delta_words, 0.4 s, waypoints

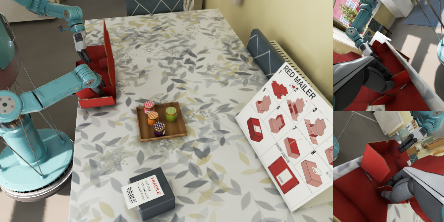R -289 802 897, 28 96 7, -20 -1 98, 0, tips 18 40 124, 22 52 125, 5 53 125. L -396 761 1101, 20 98 4, -22 0 98, 0, tips 15 -39 124, 23 -50 125, 4 -53 125. Base. Camera 831, -1 71 70, 100 1 0

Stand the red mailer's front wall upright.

R left 1 down 10 near 3 tipaway 3 tipright 19t500521491i497487494m500494497 L right 17 down 16 away 4 tipaway 0t503477490i496514493m501508496 B500500500
